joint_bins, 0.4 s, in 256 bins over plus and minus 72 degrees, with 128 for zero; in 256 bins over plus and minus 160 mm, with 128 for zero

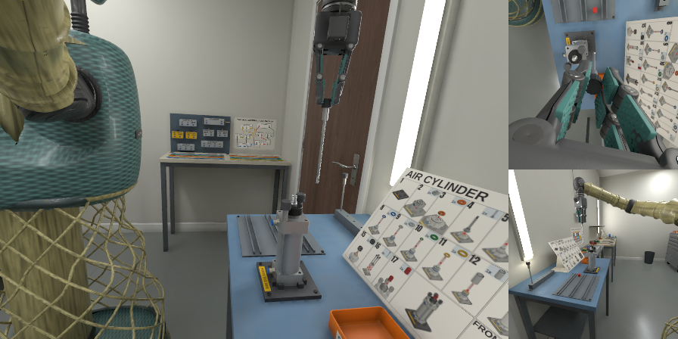R joints 118 61 82 101 106 104 -28, 695 -387 426, -1 0 -100, 93 -36 -1, 17. Torso joints 711. Base. Camera 471 -862 376, 16 96 -22, 99 -15 6

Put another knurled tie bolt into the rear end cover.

126 137 129 134 125 129 126 21 128 128 128 128
